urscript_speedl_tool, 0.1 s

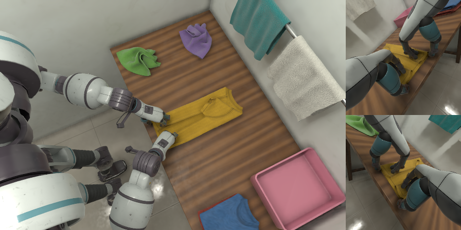R -39 1126 243, 3 100 4, 59 -5 80, 40, tips 21 27 153, 30 88 154, 6 88 154. L -85 1126 352, 5 100 -1, -100 5 5, 40, tips 21 -27 153, 30 -88 155, 6 -88 155. Base. Camera 1148, 0 94 33, 100 0 0

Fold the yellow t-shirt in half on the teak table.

speedl(in_tool([-0.002, 0.017, 0.000, 0.00, 0.00, 0.00]), a=5) # right
rq_move(186) # right
set_thumb([0.000, 0.000, 0.000]) # right
set_index([0.000, -0.011, 0.000]) # right
set_middle([0.000, -0.012, 0.000]) # right
speedl(in_tool([0.001, -0.012, 0.000, 0.00, 0.00, 0.00]), a=5) # left
rq_move(190) # left
set_thumb([0.000, 0.000, 0.000]) # left
set_index([0.000, 0.026, 0.001]) # left
set_middle([0.000, 0.017, 0.000]) # left
set_base([0.000, 0.000, 0.00])
